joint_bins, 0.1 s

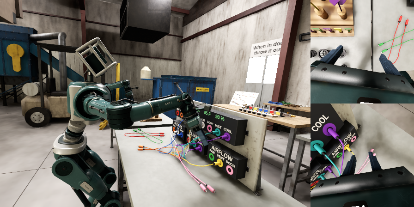R joints 95 75 -86 93 64 -79 57, 527 -518 206, 44 -33 -84, -61 -79 -1, 38. L joints -29 89 47 121 92 -85 16, 396 386 223, 36 -9 -93, -25 -97 0, 110. Torso joints 335. Base. Camera 77 -1038 469, 35 92 -16, 94 -35 5

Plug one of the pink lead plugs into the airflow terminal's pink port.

121 123 125 121 118 123 155 88 128 128 128 128 128 128 128 255 128 128 128 128
